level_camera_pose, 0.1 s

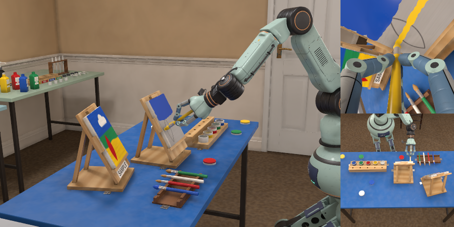R 26 419 1495, -74 58 32, 54 81 -21, 5, tips 0 -12 146, 10 5 145, -8 4 145. Base. Camera 608, 0 25 97, 100 1 0
R506605624426558532554581479005t500500500i500500500m500500500 B500500500

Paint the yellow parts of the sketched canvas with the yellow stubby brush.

R506606622425558532554581479012t500522486i479483482m519484484
